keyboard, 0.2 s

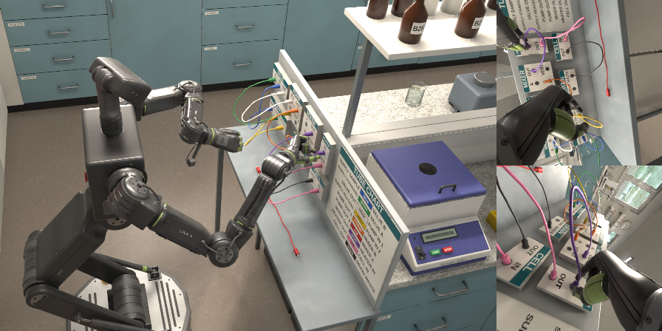R 299 1102 1343, 92 25 28, -29 0 96, 3, tips 15 34 124, 16 61 125, 6 44 69, -10 41 61, -21 40 56. L 35 1226 1518, 28 59 76, -94 -1 35, 11, tips 15 -28 124, 15 -65 126, 6 -43 74, -10 -40 66, -21 -39 59. Base. Camera 1373, 5 66 75, 100 -7 0

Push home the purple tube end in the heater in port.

R> a13 r6 s5 z11 thumb 0 -2 0 index 0 2 0 ring 0 0 2
